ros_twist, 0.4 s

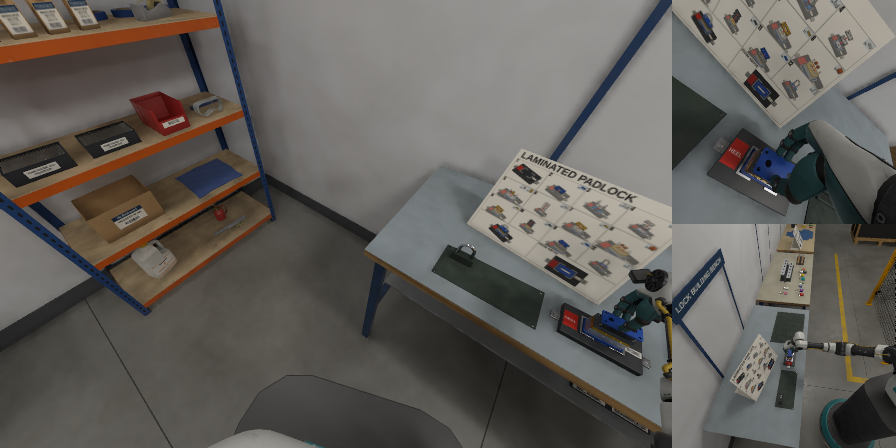R 488 -587 91, -16 5 -99, 90 -41 -17, 27, tips 15 25 124, 24 67 125, 6 68 125, -10 43 56, -22 42 51. Base. Camera 70 15 691, 66 19 -73, 26 -96 0

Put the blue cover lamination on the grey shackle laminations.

twist: {linear: {x: 0.001, y: 0.000, z: -0.025}, angular: {x: 0.00, y: -0.02, z: -0.01}}
gripper: {position: 0.013}
thumb: {thumb_x: 0.000, thumb_y: 0.000, thumb_z: 0.000}
index: {index_x: 0.000, index_y: 0.000, index_z: 0.000}
middle: {middle_x: 0.000, middle_y: 0.000, middle_z: 0.000}
ring: {ring_x: 0.000, ring_y: 0.000, ring_z: 0.000}
little: {little_x: 0.000, little_y: 0.000, little_z: 0.000}
cmd_vel: {linear: {x: 0.000, y: 0.000}, angular: {z: 0.000}}
